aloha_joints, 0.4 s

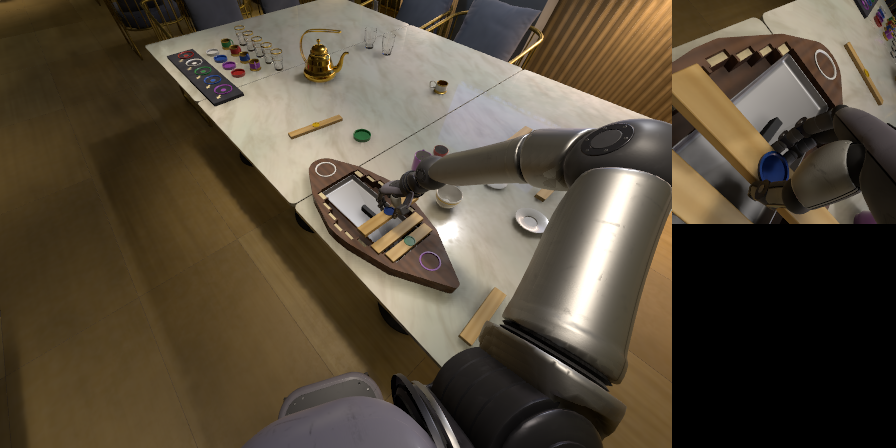R joints 129 46 11 96 -45 -16 -20, 515 -277 101, -13 -5 -99, 90 41 -14, 28, tips 14 18 106, 18 59 105, 3 58 105, -8 34 55. Torso joints 762. Base. Head -15 55. Camera 120 -21 674, 56 -15 -82, -26 -97 0
[2.252, 0.807, 0.195, 1.670, -0.780, -0.279, -0.343, 0.34, 0.014, 0.018, 0.106, 0.018, 0.059, 0.105, 0.003, 0.058, 0.105, -0.008, 0.034, 0.055, 0.762, 0.000, 0.000, 0.000, -0.262, 0.958]

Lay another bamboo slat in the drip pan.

[2.107, 0.812, 0.269, 1.592, -0.768, -0.281, -0.395, 0.16, 0.013, 0.029, 0.104, 0.018, 0.055, 0.105, 0.003, 0.052, 0.104, -0.008, 0.034, 0.055, 0.762, 0.000, 0.000, 0.000, -0.262, 0.958]
